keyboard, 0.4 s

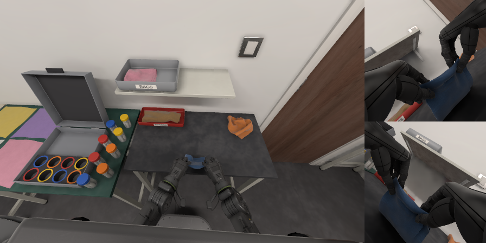R 105 624 243, -27 71 65, -22 -70 68, 2, tips 14 30 106, 17 44 106, 5 44 107, -11 39 102, -24 64 92. L 26 624 248, 37 71 60, -33 70 -63, 0, tips 16 -34 106, 22 -46 107, 2 -44 107, -11 -38 102, -23 -40 92. Base. Camera 709, 0 78 63, 100 0 0

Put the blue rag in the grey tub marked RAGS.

R> r47 w23 k3 e1 j1 x2 little 0 -1 0 L> r46 w22 k3 e2 j1
